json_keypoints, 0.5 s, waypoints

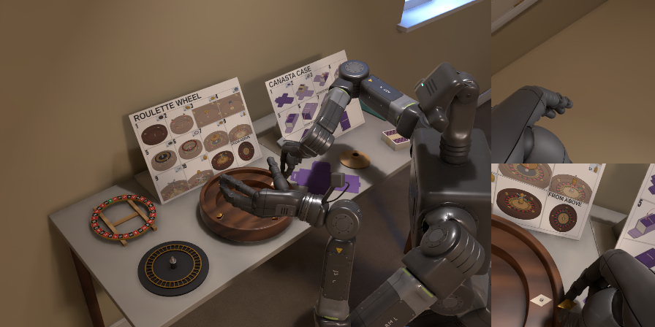R 455 -237 862, 18 9 -98, 46 -89 0, 3, tips 15 32 124, 16 58 126, 7 44 67, -10 42 59, -22 41 54. L 486 198 1193, 69 -71 14, -72 -70 3, 96, tips 15 12 123, 21 -106 124, 4 -106 125, -13 -107 122, -28 -104 102. Base. Camera 326 994 1824, 16 -78 -60, -98 -21 1
{"right": {"points": [433.5, -247.8, 979.2, 449.7, -226.6, 861.6, 460.4, -247.2, 861.7], "thumb": [15.2, 32.5, 124.1], "index": [16.3, 57.9, 125.9], "middle": [6.9, 43.6, 66.6], "ring": [-9.9, 42.0, 59.4], "little": [-21.5, 40.7, 53.8]}, "left": {"points": [403.3, 282.4, 1176.1, 444.9, 157.1, 1194.5, 528.0, 238.0, 1191.4], "thumb": [15.0, 12.0, 123.1], "index": [21.1, -105.7, 124.2], "middle": [4.0, -106.2, 125.3], "ring": [-12.6, -106.9, 121.5], "little": [-28.1, -104.4, 102.2]}, "base": [0.0, 0.0, 0.000]}

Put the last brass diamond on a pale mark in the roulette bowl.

{"right": {"points": [463.2, -234.7, 963.6, 480.1, -215.1, 846.0, 489.2, -232.9, 846.1], "thumb": [16.4, 37.7, 122.8], "index": [16.9, 52.8, 124.4], "middle": [6.9, 43.6, 66.7], "little": [-21.2, 40.8, 53.9]}, "left": {"points": [403.6, 282.7, 1176.0, 445.2, 157.4, 1194.4, 528.3, 238.3, 1191.3]}, "base": [-0.1, -0.3, 0.000]}
